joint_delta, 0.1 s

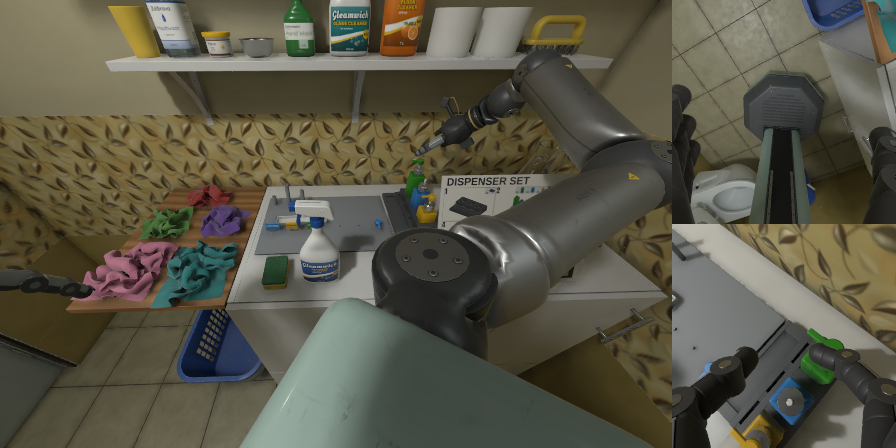R joints 79 131 -65 76 -71 30 151, 186 -822 1096, 67 -14 -73, -23 -97 -2, 38, tips 0 -29 144, 23 102 129, 0 27 146, -23 102 130. L joints 143 10 -117 96 -69 50 -98, 483 30 1133, 0 0 -100, 0 -100 0, 126, tips 0 76 145, 23 -74 147, 0 -74 147, -23 -74 147. Torso joints 675. Base. Head -61 42. Camera 91 -75 1408, 36 -64 -68, -87 -49 0

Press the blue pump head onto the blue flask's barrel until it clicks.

R476514515549483501467501t500500500i500500500m500501500r500500500 L499499500499500500500500 B500500500
